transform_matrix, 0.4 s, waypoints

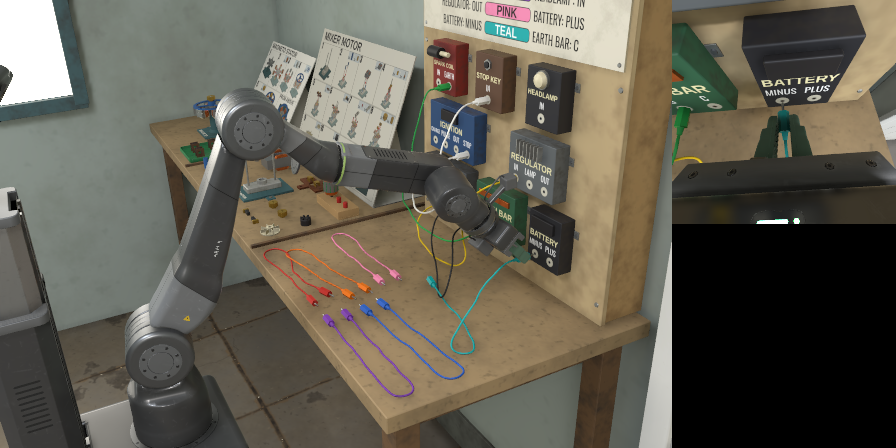R 738 -145 905, 70 0 -71, 0 -100 0, 13. Base. Camera -46 -1096 1541, 36 83 -42, 91 -42 -6
matrix: 0.711 0.004 0.703 0.738 0.003 -1.000 0.002 -0.145 0.703 0.000 -0.711 0.905; gripper: 0.013
base: 0.000 0.000 0.000

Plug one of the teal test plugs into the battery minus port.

matrix: 0.706 0.003 0.709 0.748 0.007 -1.000 -0.002 -0.145 0.709 0.006 -0.706 0.904; gripper: 0.000
